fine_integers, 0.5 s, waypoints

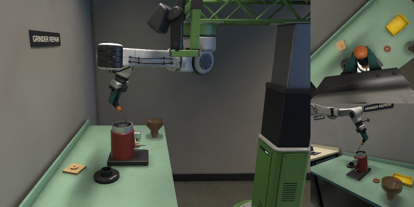R 727 -240 338, 37 -22 -90, -52 -86 0, 32. Base. Camera 541 1062 640, -3 -97 -24, -100 3 0
72704,-24024,33750,28449,-7951,6468,3191,0,0,0

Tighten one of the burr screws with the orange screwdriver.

67701,-21050,36581,29687,-8291,2681,2828,0,1,0
